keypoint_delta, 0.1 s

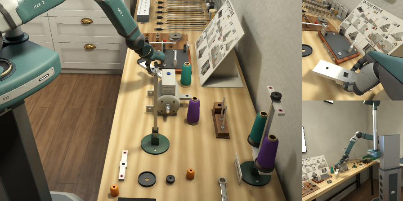R 17 781 1272, -9 98 20, 91 0 42, 18, tips 15 24 124, 16 71 125, 6 44 64. Base. Camera 848, 0 60 80, 100 0 0

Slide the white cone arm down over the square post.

R499497500514501507487501494t502519495i502481495m500501498 B500500500
